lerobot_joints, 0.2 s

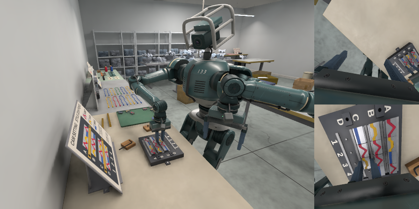R joints 80 15 -103 107 -104 79 15, 345 2 46, 0 0 -100, 98 -18 0, 21. L joints 136 90 -121 133 -80 100 -113, 297 349 232, 0 0 -100, 39 -92 0, 110. Torso joints 420. Base. Camera 752 634 574, -49 -79 -38, -85 53 0
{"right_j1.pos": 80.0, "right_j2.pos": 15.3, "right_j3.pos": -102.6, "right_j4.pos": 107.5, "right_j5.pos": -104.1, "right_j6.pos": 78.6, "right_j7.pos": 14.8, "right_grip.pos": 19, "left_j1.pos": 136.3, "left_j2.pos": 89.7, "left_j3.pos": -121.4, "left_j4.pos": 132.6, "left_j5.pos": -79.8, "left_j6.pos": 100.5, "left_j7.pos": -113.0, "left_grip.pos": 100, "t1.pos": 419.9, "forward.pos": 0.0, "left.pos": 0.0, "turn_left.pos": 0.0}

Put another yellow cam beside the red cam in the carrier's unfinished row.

{"right_j1.pos": 79.7, "right_j2.pos": 15.2, "right_j3.pos": -102.8, "right_j4.pos": 107.2, "right_j5.pos": -104.4, "right_j6.pos": 78.4, "right_j7.pos": 14.7, "right_grip.pos": 11, "left_j1.pos": 136.3, "left_j2.pos": 89.7, "left_j3.pos": -121.5, "left_j4.pos": 132.6, "left_j5.pos": -79.9, "left_j6.pos": 100.5, "left_j7.pos": -113.0, "left_grip.pos": 100, "t1.pos": 419.9, "forward.pos": -0.2, "left.pos": 0.0, "turn_left.pos": 0.0}
